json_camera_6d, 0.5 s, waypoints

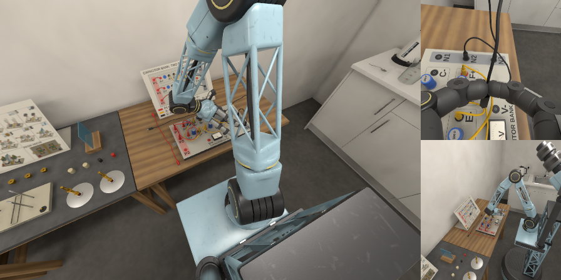R 77 -141 846, 77 8 64, 41 71 -58, 0, tips 0 -15 158, 30 126 155, 0 4 161, -30 126 155. Base. Camera 789, 0 -56 -83
{"arm": {"position": [0.077, -0.141, 0.846], "rotation": [0.499, -0.700, -0.511, 0.406, 0.710, -0.576], "gripper": 0.000, "thumb": [0.000, -0.015, 0.158], "index": [0.030, 0.126, 0.155], "middle": [0.000, 0.004, 0.161], "ring": [-0.030, 0.126, 0.155]}, "base": [0.000, 0.000, 0.000]}

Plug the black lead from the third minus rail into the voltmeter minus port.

{"arm": {"position": [0.082, -0.104, 0.901], "rotation": [0.335, -0.720, -0.607, 0.445, 0.689, -0.571], "gripper": 0.000, "thumb": [0.000, -0.008, 0.154], "index": [0.030, 0.126, 0.155], "middle": [0.000, -0.009, 0.153], "ring": [-0.030, 0.125, 0.156]}, "base": [0.000, 0.000, 0.000]}
